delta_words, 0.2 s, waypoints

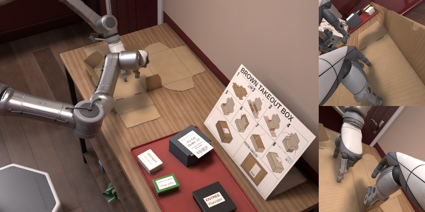R -97 1241 1486, 7 98 21, 21 -22 95, 14, tips 16 29 121, 18 71 122, 7 47 79, -11 44 70. L -194 1316 1558, 1 100 0, -55 1 83, 62, tips 10 3 134, 16 -103 136, 7 -48 72, -11 -45 64. Base. Camera 1333, -1 70 71, 100 1 0

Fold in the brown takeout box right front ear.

R left 63 down 2 near 81 tipaway 2 cw 12 open 7t499495501i499506502m500500500r500499501 L left 2 down 21 away 2 tipleft 1 close 15t500489501i501510501m500500501r500500501 B500500500
